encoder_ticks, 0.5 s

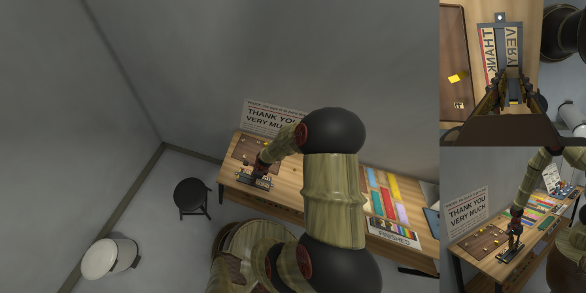R joints -13 9 45 109 1 16 106, 424 90 69, 1 1 -100, -100 7 -1, 25. Torso joints 261. Base. Camera 44 211 960, 53 14 -84, 26 -96 0
1904,2146,2565,3291,2058,2230,3251,25,261,0,0,2048

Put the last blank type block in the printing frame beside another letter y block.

1907,2178,2583,3272,2061,2199,3245,16,261,0,0,2048
